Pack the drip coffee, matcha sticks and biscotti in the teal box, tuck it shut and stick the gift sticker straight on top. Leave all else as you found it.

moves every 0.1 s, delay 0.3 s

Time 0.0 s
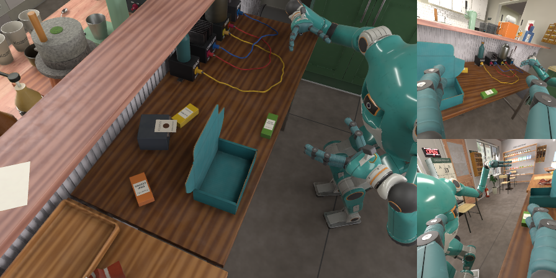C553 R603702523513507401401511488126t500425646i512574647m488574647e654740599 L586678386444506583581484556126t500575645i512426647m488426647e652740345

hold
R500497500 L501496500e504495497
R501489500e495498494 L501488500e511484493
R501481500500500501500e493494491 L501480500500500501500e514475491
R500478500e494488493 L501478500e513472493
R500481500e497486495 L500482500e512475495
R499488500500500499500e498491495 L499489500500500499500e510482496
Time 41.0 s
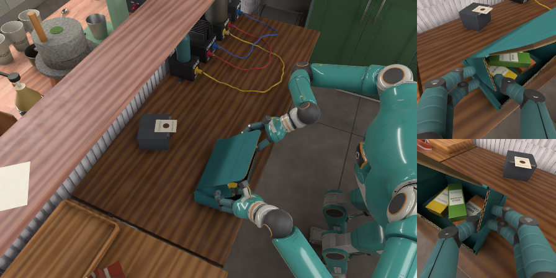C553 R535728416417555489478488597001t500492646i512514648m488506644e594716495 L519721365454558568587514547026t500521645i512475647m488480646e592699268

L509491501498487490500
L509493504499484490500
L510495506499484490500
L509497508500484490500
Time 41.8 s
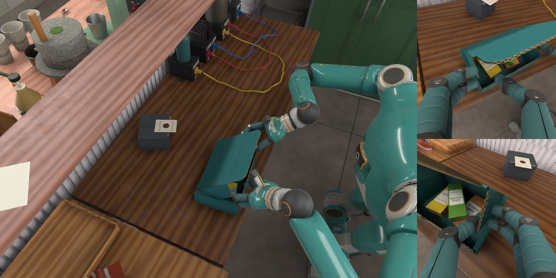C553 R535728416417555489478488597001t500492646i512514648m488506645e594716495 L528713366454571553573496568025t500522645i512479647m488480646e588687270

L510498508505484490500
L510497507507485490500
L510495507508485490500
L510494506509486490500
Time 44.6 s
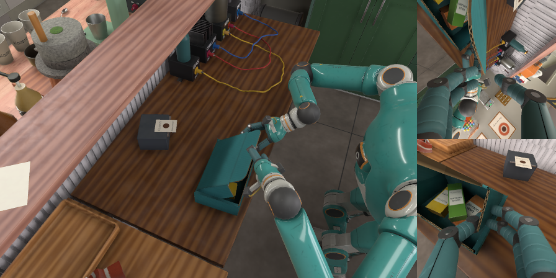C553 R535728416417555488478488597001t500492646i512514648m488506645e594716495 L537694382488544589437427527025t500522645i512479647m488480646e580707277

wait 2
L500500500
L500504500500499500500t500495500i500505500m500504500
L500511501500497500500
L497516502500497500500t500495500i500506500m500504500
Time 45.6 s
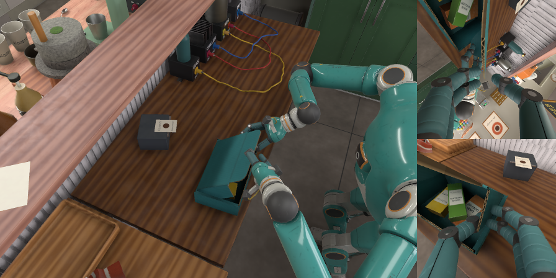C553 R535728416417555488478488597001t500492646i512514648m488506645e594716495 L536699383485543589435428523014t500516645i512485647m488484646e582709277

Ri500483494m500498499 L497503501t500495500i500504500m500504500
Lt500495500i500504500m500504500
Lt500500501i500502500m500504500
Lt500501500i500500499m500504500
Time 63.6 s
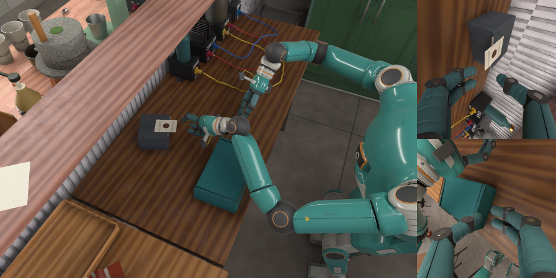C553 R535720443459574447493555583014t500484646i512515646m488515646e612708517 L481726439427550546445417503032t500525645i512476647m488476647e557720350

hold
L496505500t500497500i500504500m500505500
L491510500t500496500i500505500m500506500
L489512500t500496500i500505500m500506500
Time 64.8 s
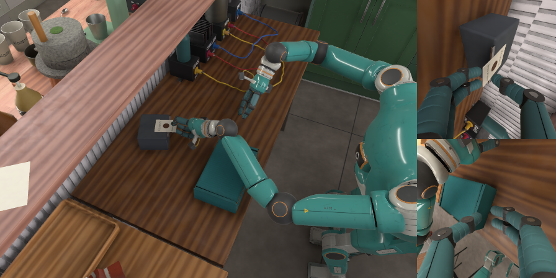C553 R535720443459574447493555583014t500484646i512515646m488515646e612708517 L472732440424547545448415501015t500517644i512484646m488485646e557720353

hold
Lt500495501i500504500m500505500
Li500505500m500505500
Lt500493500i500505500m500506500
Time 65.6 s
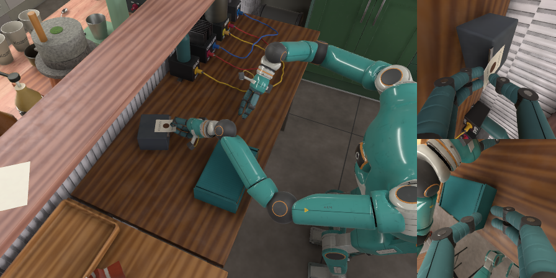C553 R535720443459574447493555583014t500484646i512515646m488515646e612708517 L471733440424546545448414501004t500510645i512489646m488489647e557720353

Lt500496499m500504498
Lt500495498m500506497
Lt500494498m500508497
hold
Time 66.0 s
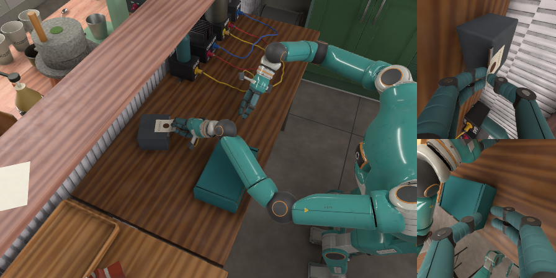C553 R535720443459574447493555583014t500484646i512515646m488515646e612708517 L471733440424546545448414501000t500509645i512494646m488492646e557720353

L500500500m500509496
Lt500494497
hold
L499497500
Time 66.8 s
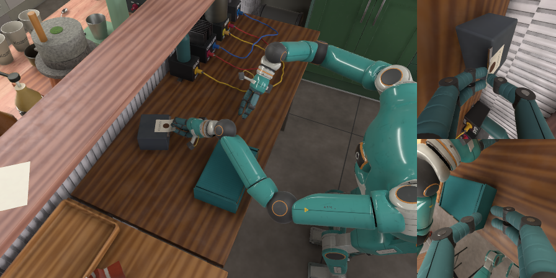C553 R535720443459574447493555583014t500484646i512515646m488515646e612708517 L471732440424547545448414501000t500507645i512494646m488494645e557719353

L498487500t500501501
L498487500t500502501i500502499m500502499
L498487500t500503501i500503498
L500487500
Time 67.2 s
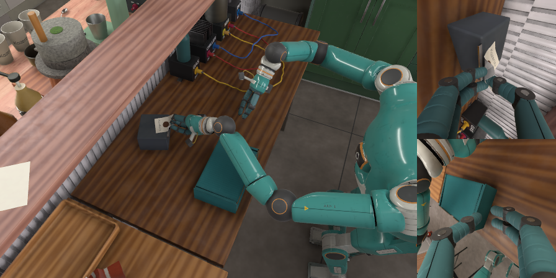C553 R535720443459574447493555583014t500484646i512515646m488515646e612708517 L470727440424546545448414501000t500506644i512493646m488497644e556716354

L502490499i500501500
L502494499t500499500i500499501
L500498500t500497499
Lt500496498
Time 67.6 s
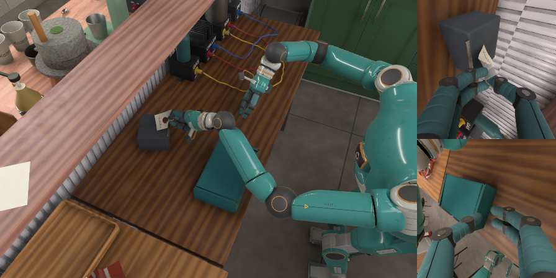C553 R535720443459574447493555583014t500484646i512515646m488515646e612708517 L470722440424546545448414501000t500509645i512495645m488498643e555714354

Lt500495498
Lt500495498m500495503
Lm500494503
Li500501499m500493503
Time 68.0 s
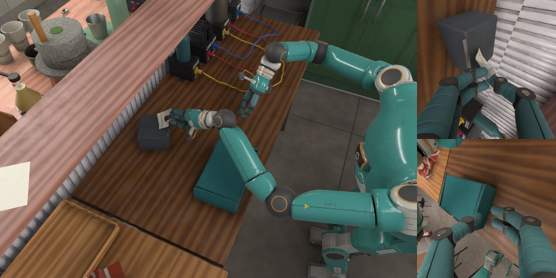C553 R535720443459574447493555583014t500484646i512515646m488515646e612708517 L470721440424547545448414501000t500508645i512494646m488498643e555714354

Lt500499500m500493503
Lt500502500i500503498
Lt500504501m500499501
Lm500503500
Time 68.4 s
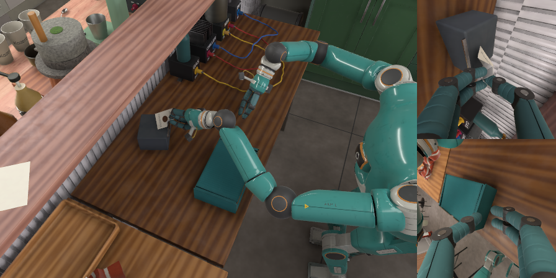C553 R535720443459574447493555583014t500484646i512515646m488515646e612708517 L470721440424546545448414501000t500505644i512493646m488492646e555714354

Lt500501501i500501500m500504499
Li500499501
Lt500499500i500499502
Li500498502
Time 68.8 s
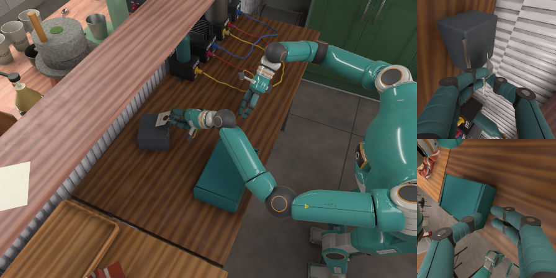C553 R535720443459574447493555583014t500484646i512515646m488515646e612708517 L470721440424546545448414501000t500508645i512495644m488490648e555714354

Li500498502
Li500498501
Li500499500
Li500499499
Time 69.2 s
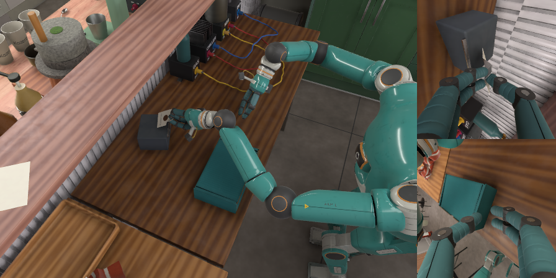C553 R535720443459574447493555583014t500484646i512515646m488515646e612708517 L470721440424546545448414501000t500507645i512494646m488492647e555714354

Li500498499
Li500499499
Li500501499
Li500503499
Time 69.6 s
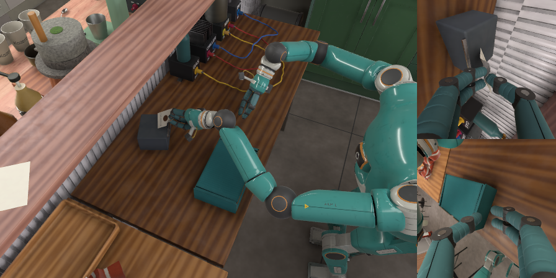C553 R535720443459574447493555583014t500484646i512515646m488515646e612708517 L470721440424546545448414501000t500507645i512493646m488492647e555714354

Li500504499
Li500505499
hold
Li500502501
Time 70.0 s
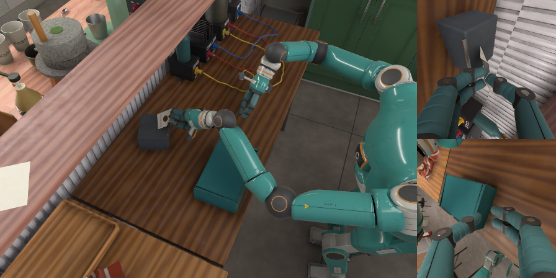C553 R535720443459574447493555583014t500484646i512515646m488515646e612708517 L470721440424546545448414501000t500507645i512493645m488492647e555714354

L501495500i500500501
L501484499t500499499i500497501
L508477493500502500500i500496501
L521479481500504499500i500495500e495498470
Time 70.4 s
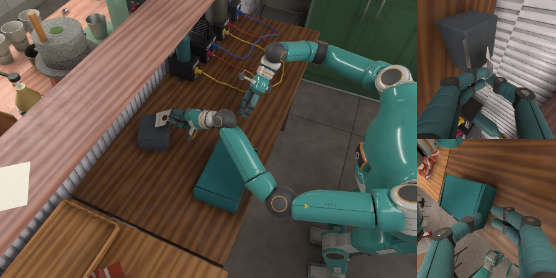C553 R535720443459574447493555583014t500484646i512515646m488515646e612708517 L470721440424547545448414501000t500508645i512496645m488492647e555713354

L532486470500505499500i500496500
L538492465499506499500i500497499
L541497465499506498500t500501501i500500499
L542499465500506498500i500504499
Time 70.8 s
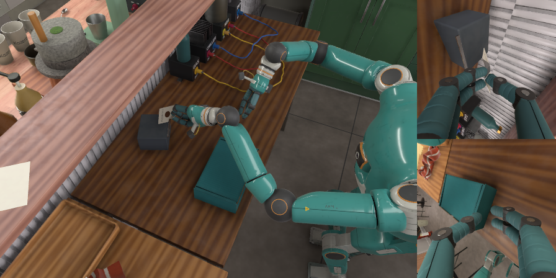C553 R535720443459574447493555583014t500484646i512515646m488515646e612708517 L476712435426547548448415503000t500507644i512492646m488492647e553713343

L542500465500506498500i500506499
L541503464500506498500i500504500
R498500495 L540505464500506499500i500504500
R493500483 L539506462500507499500i500503501
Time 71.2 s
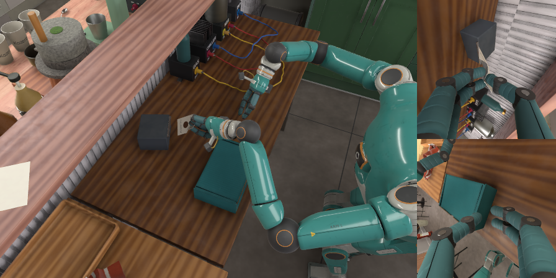C553 R535720443459574447493556583014t500484646i512515646m488515646e612708517 L494711420431548554447415508000t500508645i512493645m488492647e556717323

R489500472 L538506461499507498500i500501501e521499449
R487500466 L535509461499506498500t500499499i500499501e525497449
R485500464 L529514467500505498500t500498499i500496500
R484500463 L518519480500504498500t500498498
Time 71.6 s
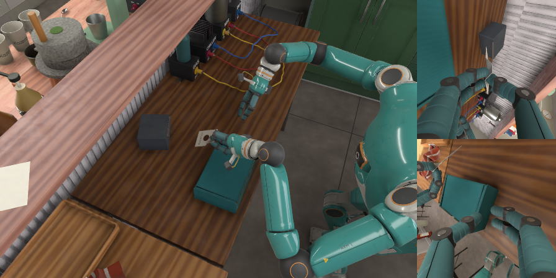C553 R533720438459574447493556583014t500484646i512515646m488515646e607708513 L511712405437549560447416513000t500508645i512496646m488492647e564719303

R486501466 L508521491i500496500
R489501473 L502520497499501498500t500501500i500496499
R493500482500500500500 L501517499499501497500t500501501i500498499
R497499491 L502514500499500495500i500501499
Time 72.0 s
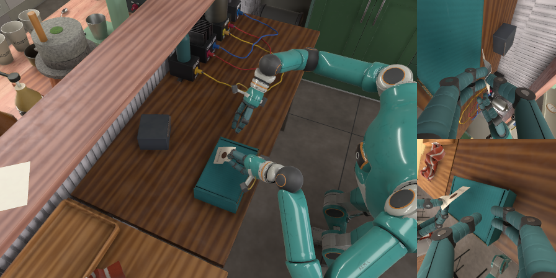C553 R527720422459574447493555583014t500484646i512515646m488515646e597708502 L522719393442551564446417517000t500506644i512493646m488492647e574721290

R499500498 L503512500498500495500i500504500
L503510499498500495500
L503508499499500496500i500504500
L501504499i500504500
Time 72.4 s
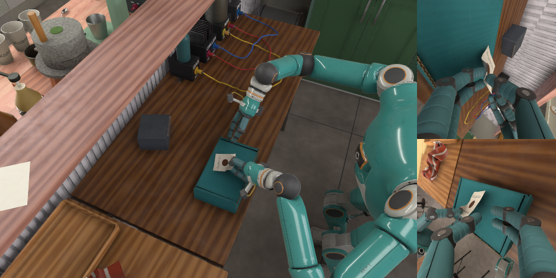C553 R525720416459574447493555583014t500484646i512515646m488515646e594707498 L523726393445554563442420518000t500507644i512492645m488492647e575723290

hold
Li500501500
Li500499500
R497501496 L500500500500501500500i500497500
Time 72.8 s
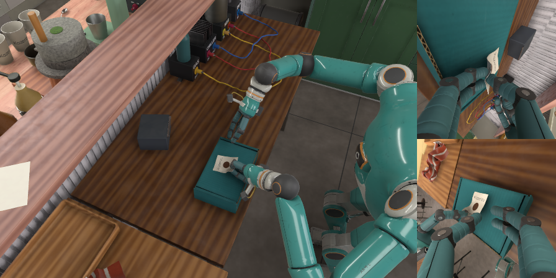C553 R525720416459574447493555583014t500484646i512515646m488515646e594708498 L524729392447558563439423519000t500507645i512496646m488492647e575723290

R490504488 L499500499500503500500t500499500i500496500
R481507479e487498480 L498500497500504500500i500496500
R474510470e482497471 L498500497500504500500i500497499
R472512468e482499466 Li500499499
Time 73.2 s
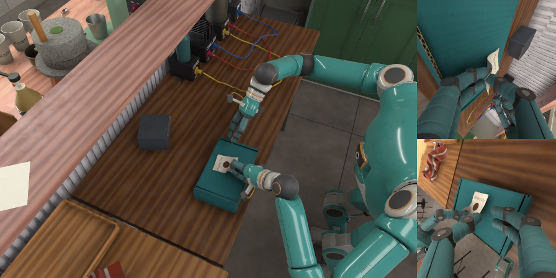C553 R524720415459574447493555583014t500484646i512515646m488515646e592708496 L524728393448558563439423520000t500507645i512494646m488492647e575723289

R475514472e486501469 Lt500501500i500501500
R483514479 Li500504500
R491515488
R497512495 Li500504500
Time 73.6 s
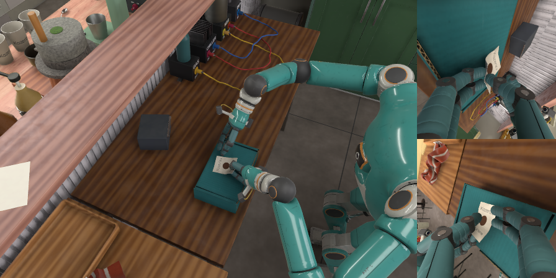C553 R513725402460575447493555583014t500484646i512515646m488515646e585707483 L523728392451558565440423523000t500507645i512491645m488492647e576722288

R499510499 Li500504500
R500507500 Lt500499500
Rm500501501 Lt500498499i500500501m500501499
Rm500503502 Lt500496499i500497501m500502499
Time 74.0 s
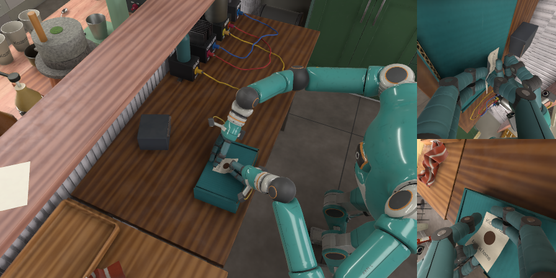C553 R510730398459574447493555583014t500484646i512515646m488515646e585709479 L523728392451558565440423523000t500508645i512495645m488492647e576722288

Rm500505503 Lt500495499i500495501m500503499
Rm500506503 Li500496500m500504499
Rm500507503 Lt500498499i500499499m500502499
R501503499m500508503 L499501500t500501500i500503500m500501500
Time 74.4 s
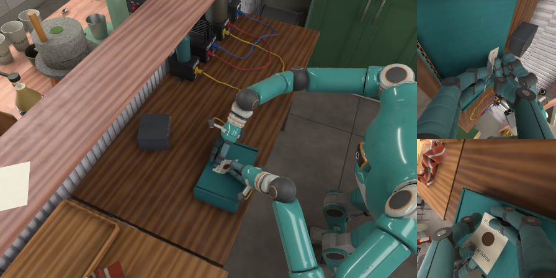C553 R510731398459574447493555583012t500484646i512515646m488511645e585709479 L523728392451558565440423523000t500508645i512495646m488492647e576722288

Rm500509503 Lt500503500i500502500m500499500
R500504500m500509503 Lt500504500i500499500m500497500
Rm500510503 L501501499t500504500i500497500m500495500
L502501499499500499500t500506500i500493500m500493500
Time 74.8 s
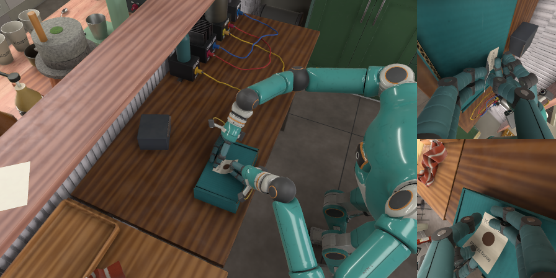C553 R510731398459574447493555583012t500484646i512515646m488511646e585709479 L523729392451558565440423523000t500508645i512494646m488492647e576722288

Rm500511504 L502500499499500498500i500493500m500494499
Rm500512504 L503500499m500496499
L504500498500501498500i500497501
R500504500m500513504 L505499498499501497500t500501500m500499499
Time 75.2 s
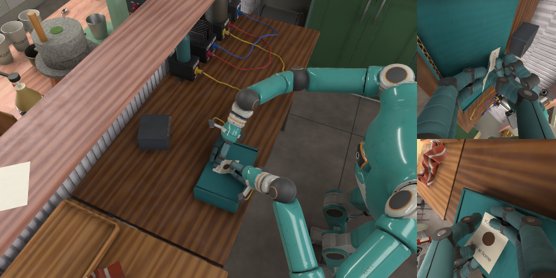C553 R510731398459574447493555583012t500484646i512515646m488512646e585709479 L524729392451559565439424523009t500514645i512490646m488486648e576722288

Rm500514504 L506499498499500497500
Rm500515504 L505499498499500497500m500501499
Rm500515504 L506499497498501496500m500502500
Rm500516504 L510496494496501494500
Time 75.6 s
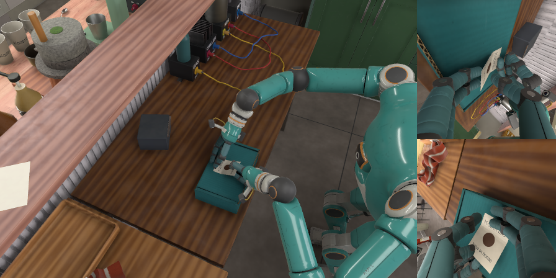C553 R510731397459574447493556583012t500484646i512515646m488512646e585709479 L525729391453561564437426524014t500516645i512485647m488483647e576721287

L508494491495503495500
Rm500516504 L499495488493508501500
Rm500517504 L491497487491512506500
L487497486491513508500
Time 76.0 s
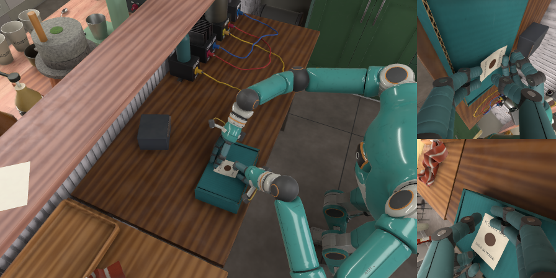C553 R510731397459574447493556583013t500484646i512515646m488512646e585709479 L529728389458566562433431527014t500516645i512485647m488485646e575717286

Rm500517504 L486498486491514509500
Rm500518504 L486498486491514510500
L486498486491513510500
Rm500518504 L486498486492513510500
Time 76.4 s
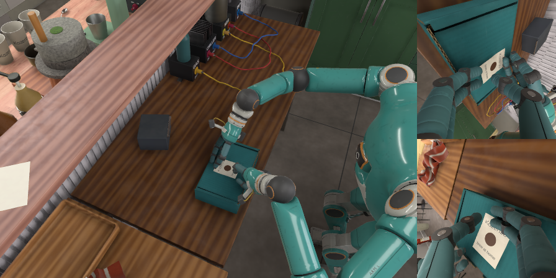C553 R510731397459574446492556583013t500484646i512515646m488513646e585709479 L526726383463570560445431547014t500516645i512485647m488485646e575711283

Rm500518504 L486499487492513509500
Rm500519504 L487500488492513508500
L490504491494510507500
L494511495497505504500
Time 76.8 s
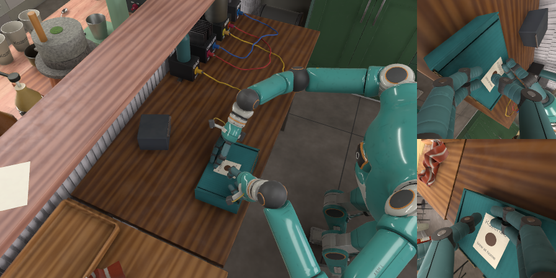C553 R510731397459574446492556583013t500484646i512515646m488514646e585709479 L520725377464573558466431564014t500516645i512485647m488485646e576707281

Rm500519504 L498514498
Rm500519504 L500512500
L500508501
Rm500520504
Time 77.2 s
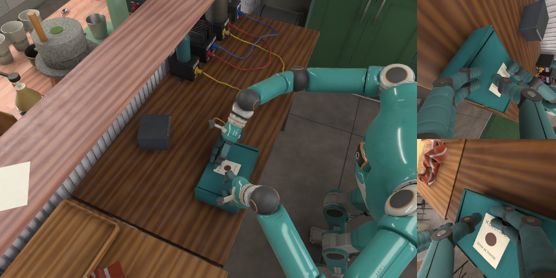C553 R510731397459574446492556583013t500484646i512515646m488514646e585709479 L517728373465574557480434573014t500516645i512485647m488485646e577708281

Lm500498501
L499502500i500499500
Lm500497501
R501506506 Lm500496501
